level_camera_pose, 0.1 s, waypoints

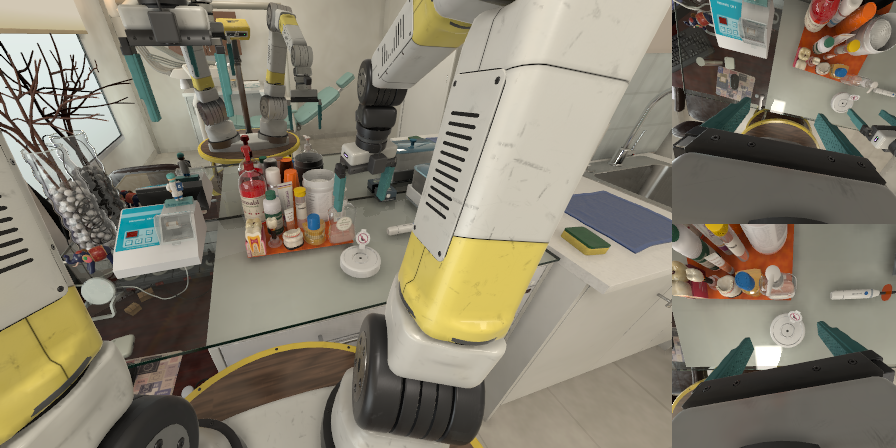R 59 327 581, -8 98 16, 89 0 46, 110. L -250 110 510, 0 100 0, 96 0 28, 110. Camera 520, 0 57 82, 100 0 0
R515582395492598516589500546110 L437527377500600500596500528110

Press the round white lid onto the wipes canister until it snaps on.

R517590387492599515590500544110 L437528378500600500596500528110
